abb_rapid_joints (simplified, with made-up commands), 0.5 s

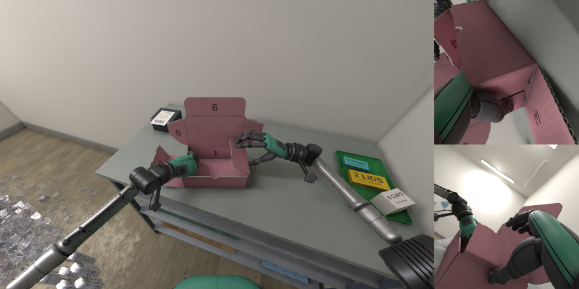R joints 29 33 -28 73 139 -73 -98, 486 -96 120, 8 87 -49, 5 49 87, 91, tips 16 -5 124, 21 100 125, 4 101 125, -13 102 122, -27 100 104. L joints 11 38 -32 111 32 -32 -71, 518 116 38, 85 10 -51, -6 99 9, 0, tips 13 -40 124, 21 -52 125, 1 -51 125, -12 -51 121, -27 -48 109. Torso joints 295. Base. Head 0 40. Camera 114 0 533, 71 1 -70, 1 -100 0
T_ROB_R: MoveAbsJ [29.0,33.3,-28.2,73.1,139.5,-72.8,-97.8], v10, fine, tool0;
T_ROB_R: g_MoveTo 90.8;
T_ROB_R: Set_thumb [15.5,-5.3,124.4];
T_ROB_R: Set_index [21.4,100.0,125.5];
T_ROB_R: Set_middle [3.8,101.0,125.1];
T_ROB_R: Set_ring [-12.6,101.5,121.8];
T_ROB_R: Set_little [-27.5,100.3,104.5];
T_ROB_L: MoveAbsJ [10.8,37.8,-31.8,111.1,32.4,-32.0,-71.0], v10, fine, tool0;
T_ROB_L: g_MoveTo 0.0;
T_ROB_L: Set_thumb [12.9,-40.2,123.9];
T_ROB_L: Set_index [20.6,-52.4,124.6];
T_ROB_L: Set_middle [1.4,-51.3,125.4];
T_ROB_L: Set_ring [-12.1,-50.5,120.9];
T_ROB_L: Set_little [-27.3,-48.2,108.7];
Set_torso [294.7];
Set_base [0.0,0.0,0.0];
Set_head [0.3,40.3];

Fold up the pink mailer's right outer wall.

T_ROB_R: MoveAbsJ [30.4,31.9,-28.9,69.3,139.1,-75.3,-98.7], v40, fine, tool0;
T_ROB_R: g_MoveTo 76.8;
T_ROB_R: Set_thumb [14.8,7.2,125.2];
T_ROB_R: Set_index [20.4,97.4,126.5];
T_ROB_R: Set_middle [3.8,99.4,125.1];
T_ROB_R: Set_ring [-12.6,96.8,121.8];
T_ROB_R: Set_little [-27.6,97.0,106.1];
T_ROB_L: MoveAbsJ [10.4,37.5,-32.2,109.3,31.8,-29.1,-72.2], v20, fine, tool0;
T_ROB_L: Set_thumb [20.4,-78.4,102.2];
T_ROB_L: Set_index [19.4,-33.4,114.8];
T_ROB_L: Set_middle [4.4,-40.6,119.8];
T_ROB_L: Set_ring [-11.4,-46.7,119.0];
T_ROB_L: Set_little [-26.9,-48.1,108.6];
Set_base [0.1,0.0,0.0];
Set_head [0.5,40.3];
